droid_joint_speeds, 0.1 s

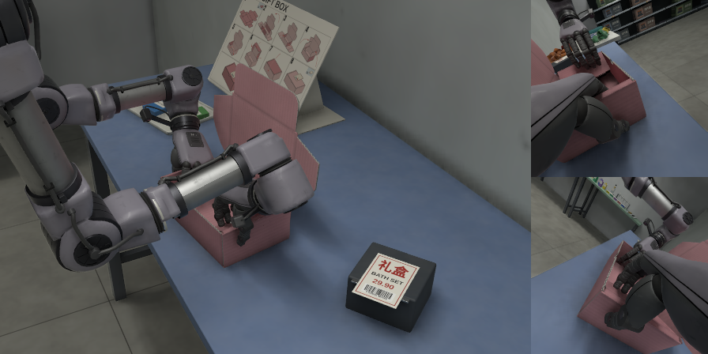R joints 8 -5 93 46 -100 -85, 411 -86 65, -1 23 -97, -7 97 23, 41, tips 15 16 125, 23 71 125, 5 73 125, -13 71 122, -33 72 109. L joints 16 -1 73 46 -104 -81, 402 128 22, -29 -15 -95, 2 99 -16, 3, tips 17 -40 124, 21 -58 126, 5 -57 124, -12 -56 121, -30 -55 109. Torso joints 542. Base. Camera -36 -938 802, 44 72 -54, 85 -52 0

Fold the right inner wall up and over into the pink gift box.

[0.05, -0.05, -0.20, -0.22, 0.05, -0.11, 0.72, 0.000, 0.000, 0.000, 0.000, 0.000, 0.000, 0.000, 0.000, 0.000, 0.000, 0.000, 0.000, 0.000, 0.000, 0.000, 0.00, 0.00, 0.00, 0.00, 0.00, 0.00, 1.00, 0.000, 0.000, 0.000, 0.000, 0.000, 0.000, 0.000, 0.000, 0.000, 0.000, 0.000, 0.000, 0.000, 0.000, 0.000, 0.000, 0.000, 0.000, 0.00]
